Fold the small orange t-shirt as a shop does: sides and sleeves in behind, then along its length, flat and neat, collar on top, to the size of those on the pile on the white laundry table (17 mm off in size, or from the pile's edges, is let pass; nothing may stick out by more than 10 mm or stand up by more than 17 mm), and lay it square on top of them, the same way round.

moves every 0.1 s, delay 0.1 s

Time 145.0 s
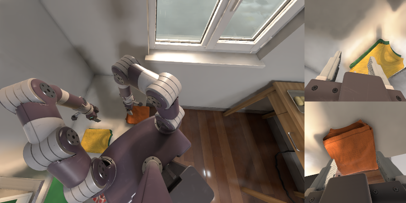C564 R458697333500600500510500599094e477574318 L398688312500600500547500412064e411567287

R488488514500473500500 L507498506500495500500
R486489515500474500500 L507498506500495500500
R486490515500476500500 L507498505500495500500
R486490515500479501500 L507498505500495500500
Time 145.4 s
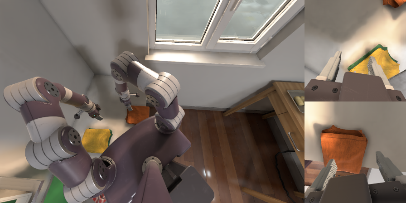C564 R452691340501600500469501595094e476572320 L401687315500600500553500416064e414567288

R487491515500481501500 L507498505500496500500
R489493513500485500500 L506499504500496500500
R491495510500488500500 L505499503500497500500
R492496508501492500500 L504499502501498500500
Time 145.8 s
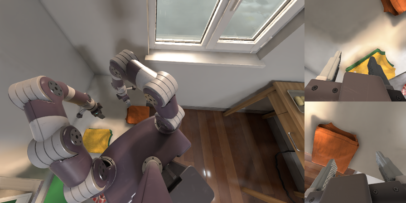C564 R447688346500600499445501584094e475572322 L404687317500600499559500419064e416567289

R495497505501495500500 L503499501501498500500
R497497503
R500499500500499500500
R501500499 L500499500
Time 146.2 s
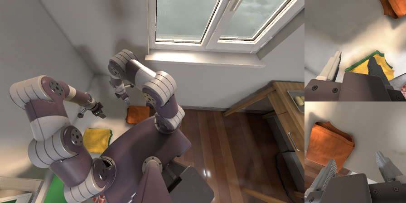C564 R444687348501600500440500580094e475572323 L405687318500600500561500420064e417567289

hold
hold
B498497503
L501499499 B495492507
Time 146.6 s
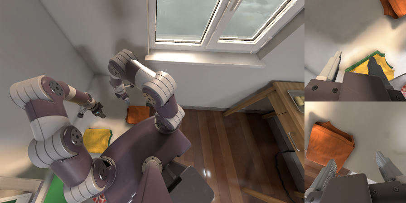C564 R445687348501600500439501579094e475572323 L405687318500600500560500420064e417567289

B491486512
R503499499500500501500 B487480518
B483475523
B479470527
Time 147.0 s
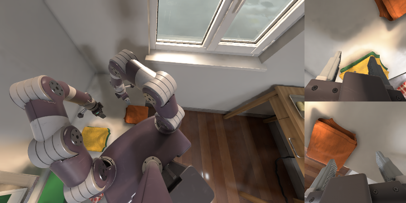C564 R445687348500600500439500579094e475572323 L405687318500600500560500420064e417567290

B477465531
B474460536
R502499501 B472456539
B469452543
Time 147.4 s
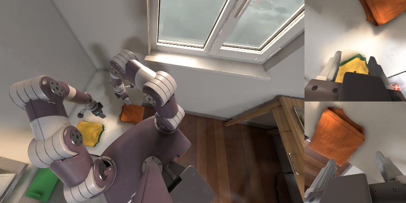C564 R445687348500600500439500579094e474572323 L405687318500600500560500420064e415567291

B468449546
B465445549
B464443550
B463442551
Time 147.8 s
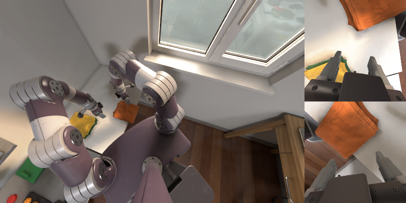C564 R445687348500600500439500580094e473572324 L405687318500600500560500420064e415567291

B463441552
B463440553
B462439554
B462439554
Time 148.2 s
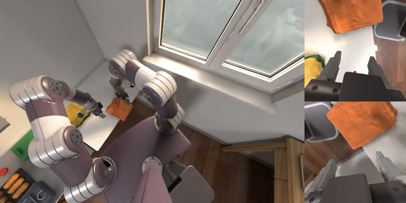C564 R445687348500600500439500580094e473572324 L405687318500600500560500420064e414567291

B464441552
B465444550
B465445549
B467448547
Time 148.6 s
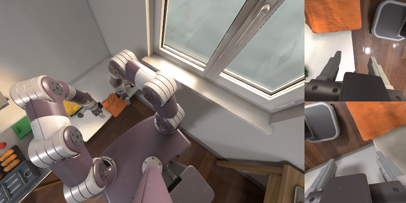C564 R444687348500600500439500580094e472572324 L404687318500600500560500420064e414567291

B469451543
B470454541
B474459536
B476463533
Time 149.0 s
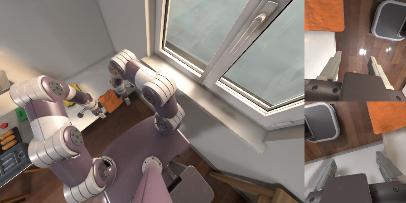C564 R444687348500600500439500580094e472572323 L404687318500600500560500420064e414567291

B479469528
B483474523
B486479519
B490485514
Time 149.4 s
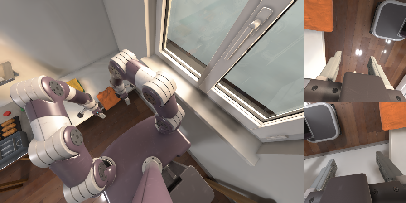C564 R444687348500600500439500580094e473572323 L404687318500600500560500420064e415567290

B493490509
hold
hold
hold
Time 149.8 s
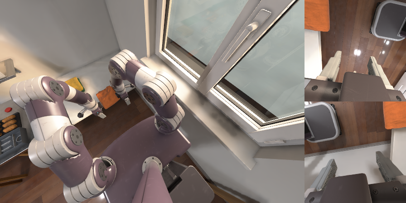C564 R444687348500600500439500580094e474572323 L404687318500600500560500420064e416567289

hold
hold
hold
R501499499
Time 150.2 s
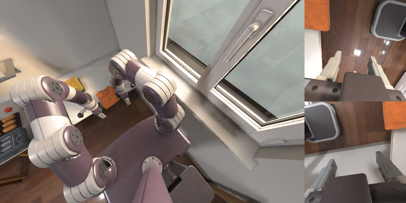C564 R445687348500600500439500580094e475572323 L405687318500600500560500420064e417567289

hold
hold
R500500500501500501472 L500501500501500500503
R499501500502500503500 L500502501503500501500
R498503501503500504500 L500504501505500502500
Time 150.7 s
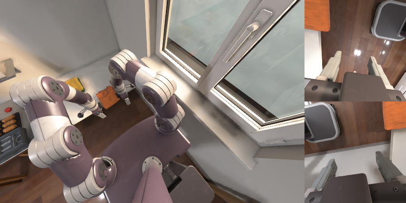C564 R445687348500600500439499579080e475572323 L405687318500600501560501420065e417567289

R497504501505500505500 L500505502506500503500
R496505501506500507500 L500506504508500504500
R496507502506500508500 L499507505510500504500
R496509502507500509500 L499508505511500505500
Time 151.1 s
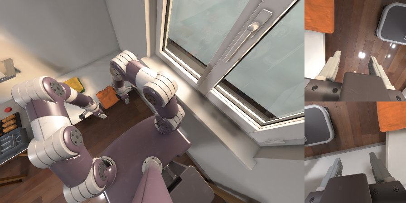C564 R443689349492599507440489579066e476573322 L404690320496599510560511421067e417568290

R494509503509500511500 L498509506512500506500
R493510503509500511500 L499510506513500506500
R494511503509500511500e496510502 L499510506513500505500
R494511503509500511500e495512503 L499511507513500505500
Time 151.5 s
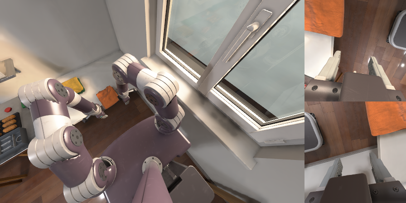C564 R440694351477596519443471577066e476576321 L403694323488595527559529424067e417572291

R493510503509500511500 L498511507513500506500
R493510502509500511500 L498510506513500506500
R494510502509500512500 L498509507513500506500
R494511503508500512500 L499511507513500505500
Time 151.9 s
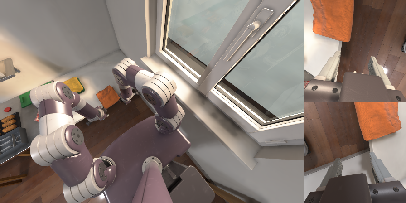C564 R437698352462587531449452572066e474581322 L402698326480587545555548432067e416579293

R494510503508500511500 L499511507513500505500
R494510503509500511500 L498511506513500506500
R494511503510500511500 L498510506513499507500
R494511503511501510500 L498510507512499508500
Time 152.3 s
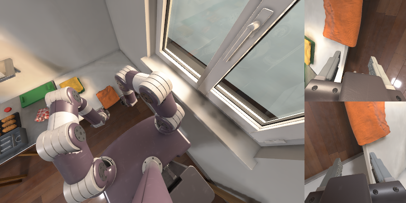C564 R434703354448575542459436564066e473592322 L401703329474575561551565443067e415591296

R494510503512501509500 L499511507512499509500
R494510503512502508500 L498511507511498510500
R494511503512502508500 L498511506511498510500
R494511503513502508500 L499511506511498511500
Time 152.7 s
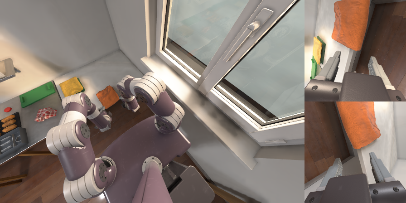C564 R431708356440559554470421553066e471605321 L400708332464559572543579457067e418606298

R494511503513502507500 L499511506510498511500
R494511503513503507500 L498511507510497511500
R494511503514503507500 L498511507510497511500
R494511503514503506500 L498510506510497511500
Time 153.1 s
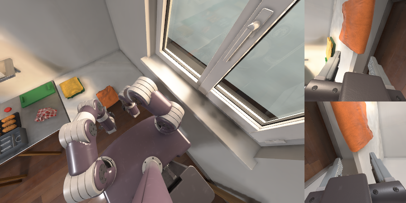C564 R428713358436540566481409537066e469621316 L399713336453540579530591472067e424622298

R494511503513503506500 L499510506509497511500
R494509502512503505500 L499510506508497510500e515533484
R495508502510503504500 L499508505507497509500
R496507502509503503500 L499507504505497508500
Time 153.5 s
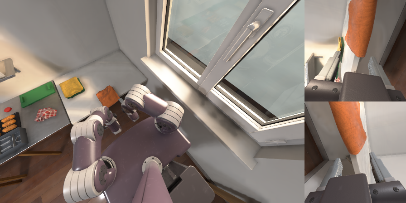C564 R425718359437520575491402519066e469638311 L398718339445520581516598486067e430638294

R497506501508503503500 L500505504504498507500
R498505500505502502500 L500504502503498505500
R499502500504501501500 L500502501502498503500
L500501500
